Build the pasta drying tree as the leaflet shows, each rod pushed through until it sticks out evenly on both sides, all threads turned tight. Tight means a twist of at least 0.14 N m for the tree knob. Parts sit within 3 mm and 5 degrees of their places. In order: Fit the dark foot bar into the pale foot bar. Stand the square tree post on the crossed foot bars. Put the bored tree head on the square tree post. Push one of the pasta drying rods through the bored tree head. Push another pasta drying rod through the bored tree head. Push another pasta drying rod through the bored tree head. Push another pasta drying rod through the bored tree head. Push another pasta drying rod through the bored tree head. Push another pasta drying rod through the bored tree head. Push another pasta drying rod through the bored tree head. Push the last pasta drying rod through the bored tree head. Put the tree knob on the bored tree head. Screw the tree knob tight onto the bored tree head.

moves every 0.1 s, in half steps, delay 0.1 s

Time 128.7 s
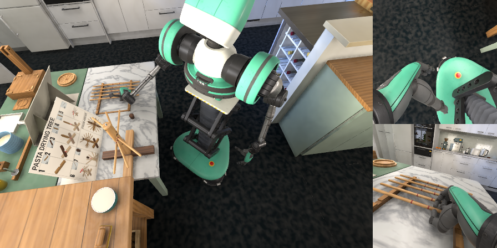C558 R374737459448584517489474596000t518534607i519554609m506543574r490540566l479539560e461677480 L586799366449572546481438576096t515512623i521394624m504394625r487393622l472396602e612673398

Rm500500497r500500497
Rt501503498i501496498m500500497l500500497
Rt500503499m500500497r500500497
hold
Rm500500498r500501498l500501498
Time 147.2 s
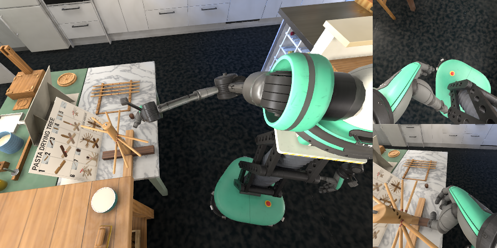C558 R436670360445582482503523597012t518527607i518566608m506544574r490540566l479539559e540631377 L687764307433572514446438557096t515512623i521394624m504394625r487393622l472396602e693640350

B495490496
R496502501500500500500 B493487495
R497502503 B491483494
B490480494
B488477492
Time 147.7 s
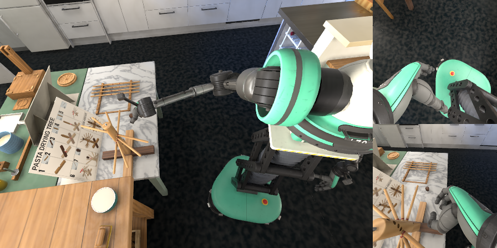C558 R431670367444581484504523597012t518527607i518566608m506544574r490540566l479539559e536631382 L681765310433572515447438558096t515512623i521394624m504394625r487393622l472396602e689640353

B487475491
B485472490
B484470489
B482467488
B482465488
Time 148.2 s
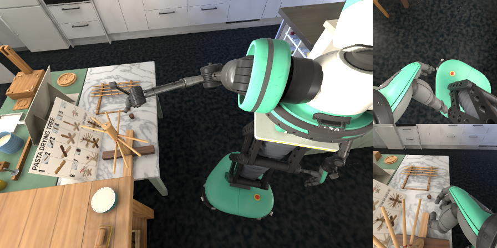C558 R420670383444581486508523597012t518527607i518566608m506544574r490540566l479539559e526631393 L668764317433572518449438560096t515512623i521394624m504394625r487393622l472396602e678640360

B481463487
B480462486
B479460486
B479459486
B478459485
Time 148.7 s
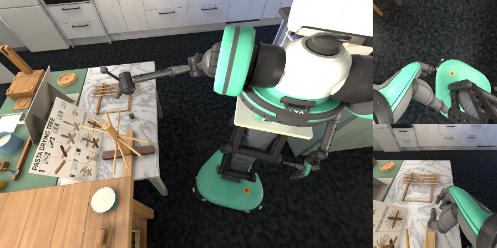C558 R406670406443581488512523597012t518527607i518566608m506544574r490540566l479539559e512631411 L650765328434572521452438562096t515512623i521394624m504394625r487393622l472396602e662640370

B478458485
B478458485
B478458485
B478459485
B478459486
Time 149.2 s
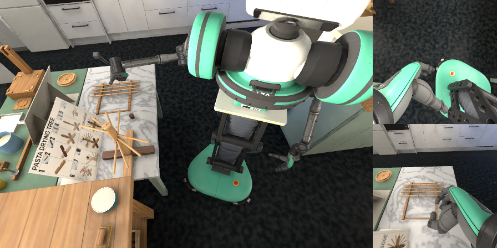C558 R391671432443581491518523596012t518527607i518566608m506544574r490540566l479539559e498631431 L631764341436572524455438565096t515512623i521394624m504394625r487393622l472396602e646640382

B479460486
B480462487
B481464487
B481465488
B482466488
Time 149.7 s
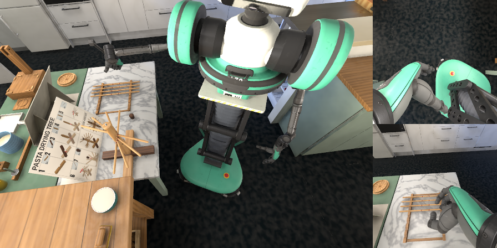C558 R379671456442582494522523595012t518527607i518566608m506544574r490540566l479539559e486631450 L614764354437573527458438567096t515512623i521394624m504394625r487393622l472396602e631640394

B484469489
B485472490
R500498497 B487475491
B488477492
B490480493
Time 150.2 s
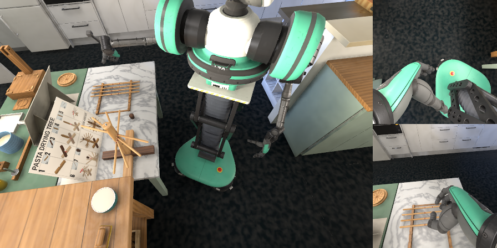C558 R371671475442582496526523594012t518527607i518566608m506544574r490540566l479539559e477631466 L602764365438573530461438568096t515512623i521394624m504394625r487393622l472396602e620640404

B491483494
B493487495
B495490496
B497493498
hold
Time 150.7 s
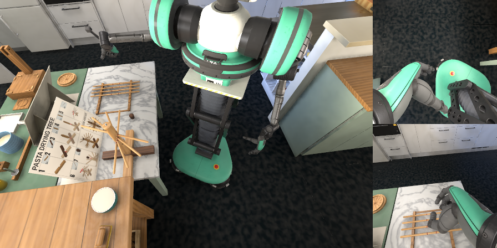C558 R367671485442582497527523593012t518527607i518566608m506544574r490540566l479539559e472631474 L596764370438573531462438569096t515512623i521394624m504394625r487393622l472396602e614640410

hold
hold
hold
hold
hold
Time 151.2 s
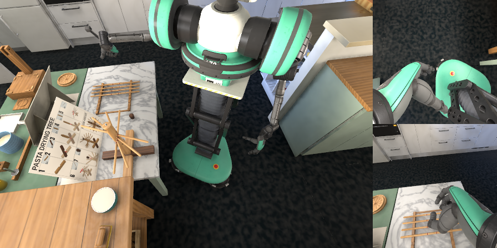C558 R367670485442581497527523593012t518527607i518566608m506544574r490540566l479539559e472631475 L596765370438572531462438569096t515512623i521394624m504394625r487393622l472396602e613640410

R505532488509492498500
R515564474519484497500
R520584465523480496500e518510493
R520588462526480496500e510510494
R522594463526480496500e505512490
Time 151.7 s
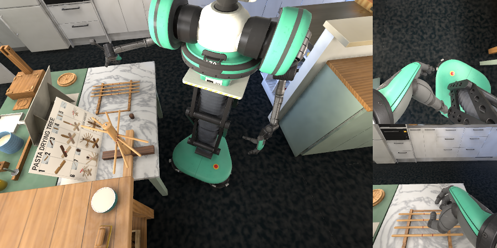C558 R370684480444583501517510598012t518527607i518566608m506544574r490540566l479539559e474633474 L596764370438572531462438569096t515512623i521394624m504394625r487393622l472396602e613640410

R522596463526478496500
R522594463525478495500
R520594462526478494500
R519592463526478496500e484522472
R517588465523480496500e480522470
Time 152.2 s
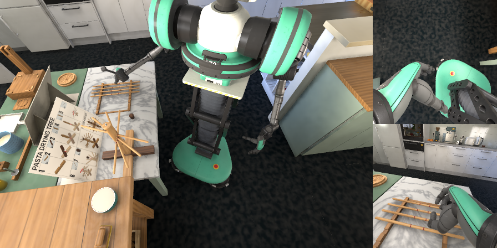C558 R375709471447584511498486599012t518527607i518566608m506544574r490540566l479539559e474638469 L596764370438572531462438569096t515512623i521394624m504394625r487393622l472396602e613640410

R511578473519484497500e480524467
R503566479512490498500e480524467
R499544490507494499500
R499526496
R499512498
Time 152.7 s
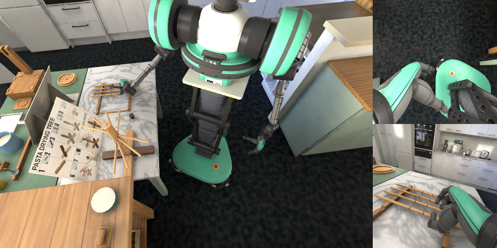C558 R377725466447583516487474596012t518527607i518566608m506544574r490540566l479539559e469643461 L596764370438572531462438569096t515512623i521394624m504394625r487393622l472396602e613640410

hold
hold
hold
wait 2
R492520509
R484540516500502500500
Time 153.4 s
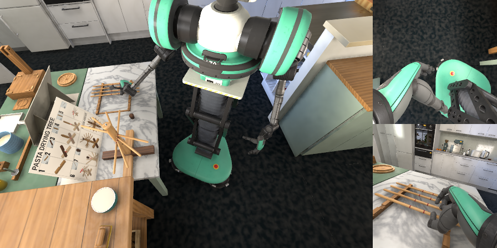C558 R377727466447584515487474596012t518527607i518566608m506544574r490540566l479539559e468644460 L596764370438572531462438569096t515512623i521394624m504394625r487393622l472396602e613640410

R483546511
R487540503
R492526499
R494514500
hold
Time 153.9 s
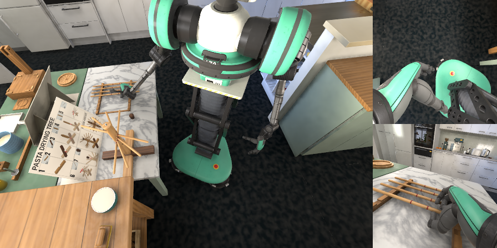C558 R373736468447583516488474596012t518527607i518566608m506544574r490540566l479539559e462647453 L596764370438572531462438569096t515512623i521394624m504394625r487393622l472396602e613640410

R500502500
hold
hold
Rt500503500i500497500
Rt500505500i500494500
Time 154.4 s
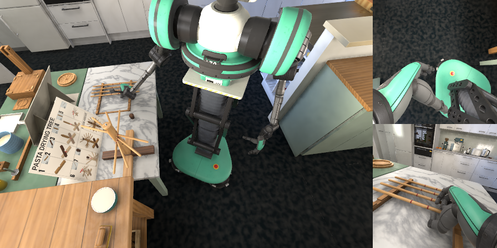C558 R373737468447584516488474596012t518527607i518566608m506544574r491540566l479539559e461647452 L596764370438572531462438569096t515512623i521394624m504394625r487393622l472396602e613640410

hold
Ri501494500
Rt500502500i501494500
Ri501494500
Rt500500499i501494500
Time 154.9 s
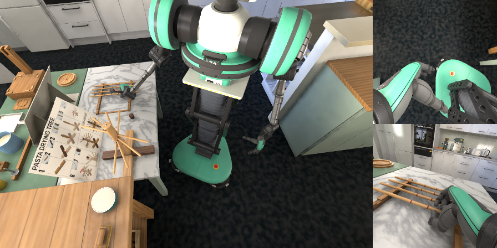C558 R373737468448584516488474596003t518533607i519557609m506544574r491540566l479539559e461647452 L596764370438572531462438569096t515512623i521394624m504394625r487393622l472396602e613640410

Rt500499499i500497499
Rt500501499i500498498m500500499r500500499l500500499
Rm500500497r500500497l500500498
Rt500503500i500498499l500500497
Rm500500497r500500497
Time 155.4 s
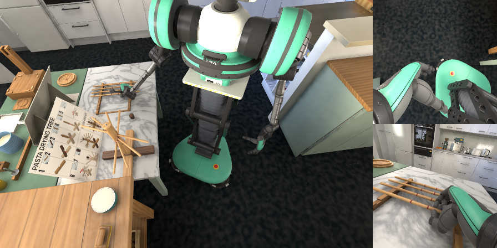C558 R373737468448584516488474596001t518533606i519554607m506544572r491540564l479539558e461647452 L596764370438572531462438569096t515512623i521394624m504394625r487393622l472396602e613640410

Rm500500497l500501498
Rt500501499r499501498
Rm500500498
R500498500
R506480500
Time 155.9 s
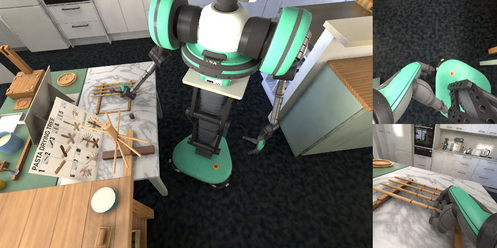C558 R373737468447584516488474596000t518534606i519554608m507544569r490541561l478540555e461647452 L596764370438572531462438569096t515512623i521394624m504394625r487393622l472396602e613640410

R513458502
R517436504500502500500
R513424502e531472552
R508416501e525468552
R503414500
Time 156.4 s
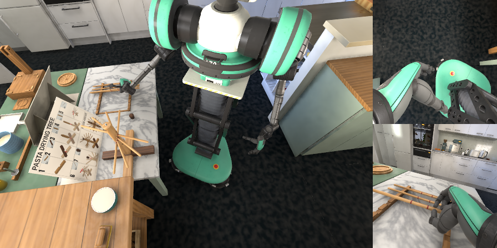C558 R376723468448584516489474596000t518534606i519554608m507544568r490541561l478540555e468644461 L596764370438572531462438569096t515512623i521394624m504394625r487393622l472396602e613640410

R501430502
R498452501
R498476501
hold
hold
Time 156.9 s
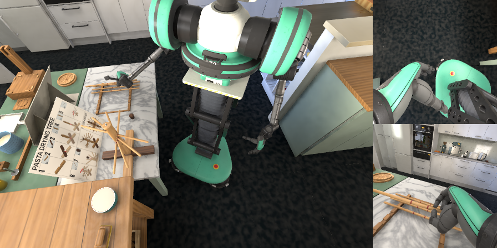C558 R376710468448584516488474596000t518534606i519554608m507544568r490541561l478540555e472638468 L596764370438572531462438569096t515512623i521394624m504394625r487393622l472396602e613640410

hold
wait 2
B501504500
B504512500
B508521500
B511529500
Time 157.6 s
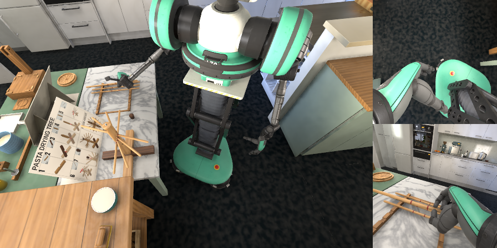C558 R378711467448584516488474596000t518534606i519554608m507544568r490541561l478540555e474638467 L598764368439573531462439569096t515512623i521394624m504394625r487393622l472396602e615640409

B513537500
B516544500
B518550499
B520556499
B522561500
